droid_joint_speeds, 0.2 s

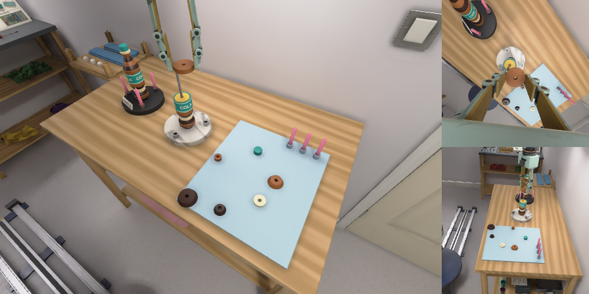R joints -8 30 101 -1 48 151, 773 96 283, 1 -2 -100, 61 -79 2, 57. Torso joints 151. Camera 365 -294 567, 53 36 -76, 53 -85 -3

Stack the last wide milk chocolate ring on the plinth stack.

[-0.13, 0.03, 0.00, 0.00, -0.03, 0.13, 0.72, 0.000]
